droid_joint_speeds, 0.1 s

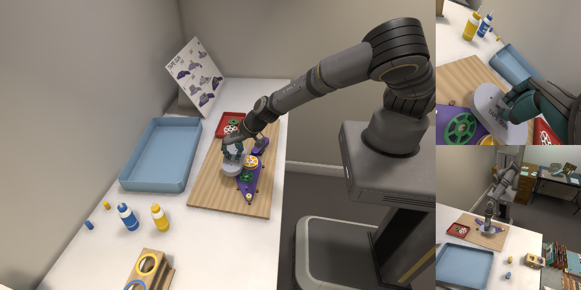R joints -57 47 -54 116 -72 -22 104, 523 76 95, 0 1 -100, 100 0 0, 9, tips 13 28 104, 18 49 105, 3 50 105. Torso joints 577. Base. Camera 372 649 662, 25 -72 -65, -96 -25 -9

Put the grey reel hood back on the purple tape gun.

[-0.30, 0.04, -0.13, 0.36, 0.55, -0.09, -0.43, 1.00, 0.000, 0.000, 0.000, 0.000, 0.000, 0.000, 0.000, 0.000, 0.000, 0.000, 0.000, 0.000, 0.00]
